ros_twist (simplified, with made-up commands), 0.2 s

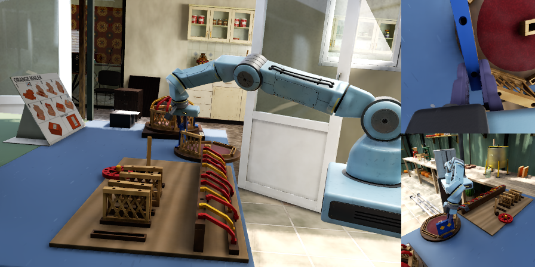R 769 -205 116, 5 -34 -94, -99 -17 1, 14. Base. Camera 188 1093 393, 35 -91 -21, -93 -37 7

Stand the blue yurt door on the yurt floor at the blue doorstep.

twist: {linear: {x: 0.000, y: 0.001, z: -0.025}, angular: {x: -0.03, y: 0.04, z: 0.00}}
gripper: {position: 0.000}
cmd_vel: {linear: {x: 0.000, y: 0.000}, angular: {z: 0.00}}
